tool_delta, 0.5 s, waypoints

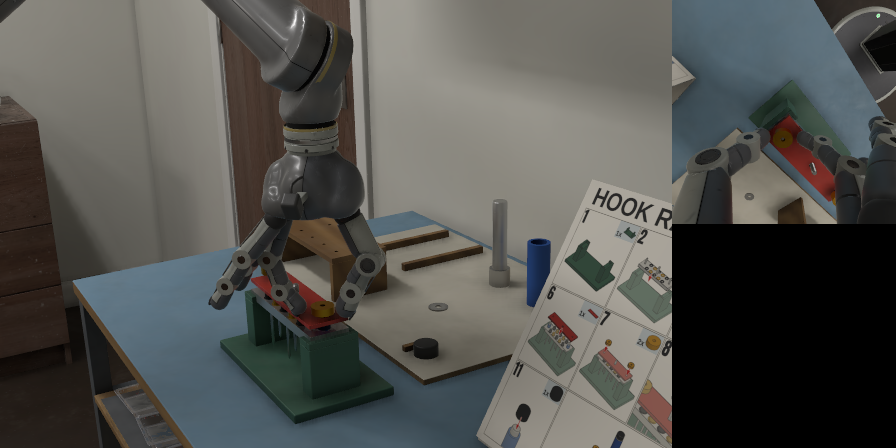R -39 415 1017, 0 100 -1, -96 0 28, 35, tips 0 -31 176, 30 113 166, 0 28 179, -30 113 167. Base. Camera 540, -2 31 95, 100 5 0

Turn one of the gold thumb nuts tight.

R500500493500500500499t500501500i500511491m500501500r500511491 B500500500
